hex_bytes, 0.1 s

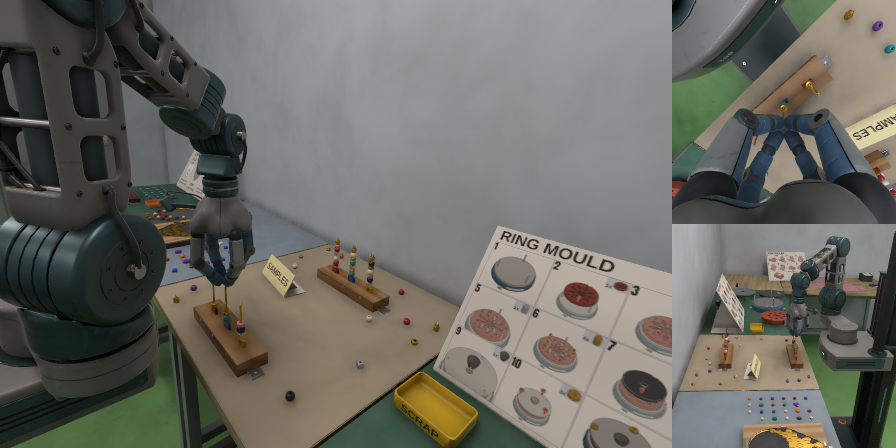R -193 299 559, 0 100 0, 71 0 70, 8, tips 0 -13 157, 13 0 157, 0 14 157, -14 0 157. Base. Camera 442, 2 31 95, 100 -7 0

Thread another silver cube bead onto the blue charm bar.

7FC7FE828800800800FFF800800800800800800800800800800800800800800800
